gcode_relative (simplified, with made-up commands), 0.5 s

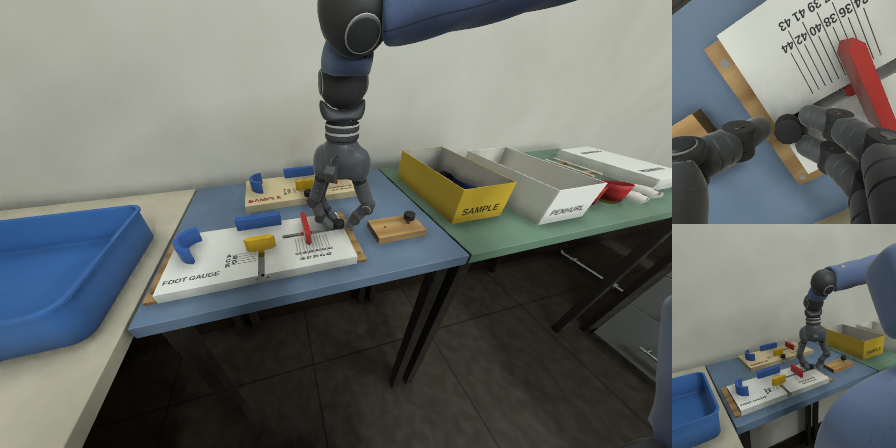R 552 -69 44, 0 1 -100, 43 90 1, 23, tips 0 -23 176, 15 22 178, -15 22 178. Base. Camera 141 -13 335, 80 -9 -59, -11 -99 0

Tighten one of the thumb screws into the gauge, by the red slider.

G91 G1 X2.6 Y0.0 Z1.1 A-0.1 B0.1 C51.4 S25.7
M100 (thumb) 0.0 -1.1 0.5
